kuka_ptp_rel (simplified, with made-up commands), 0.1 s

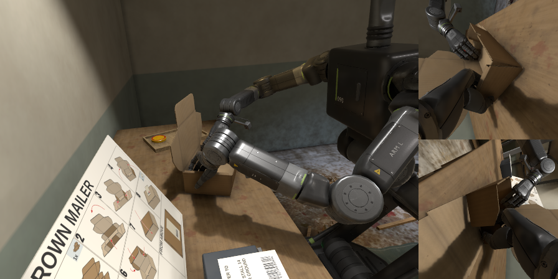R joints 60 53 -70 105 71 -35 -51, 527 -147 824, 58 2 -82, 4 100 5, 0, tips 20 46 122, 22 57 126, 6 53 125, -12 49 122, -27 50 108. L joints 53 22 -40 82 71 -70 -86, 585 65 840, 54 -12 -83, 29 95 5, 6, tips 16 -38 122, 21 -60 124, 4 -59 125, -12 -58 122, -28 -59 109. Torso joints 249. Base. Camera 595 757 1277, -7 -92 -39, -99 10 -6

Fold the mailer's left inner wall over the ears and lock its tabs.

L: PTP_REL {A1 -0.64, A2 -0.03, A3 1.34, A4 -1.04, A5 2.52, A6 0.22, A7 -1.45}
L: GRIP(0.0)
